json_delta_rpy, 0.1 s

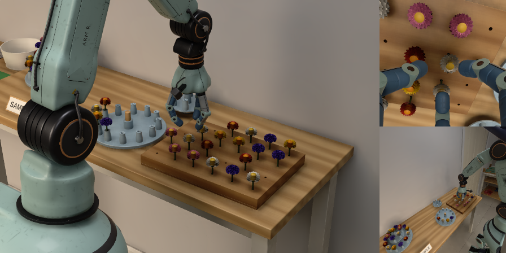R 363 -38 973, 1 1 -100, 28 96 1, 40, tips 0 -28 147, 24 14 147, -24 14 147. Base. Camera -748 -852 1713, 70 52 -48, 59 -81 -1

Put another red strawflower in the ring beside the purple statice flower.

{"arm": {"position": {"x": 2.6, "y": -8.5, "z": -4.3}, "rotation": {"roll": -0.2, "pitch": 0.2, "yaw": 0.3}}}
